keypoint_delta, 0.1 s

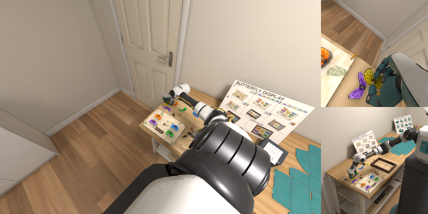R 60 678 615, 1 100 -1, -77 1 64, 8, tips 17 29 108, 18 59 109, 7 45 65, -10 42 57, -22 42 52. Base. Head -46 49. Camera 738, 0 76 65, 100 0 0

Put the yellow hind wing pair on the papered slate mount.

R502495492493501507505500498t500503497i501493497m500500500r500500500l500500500 B500500501
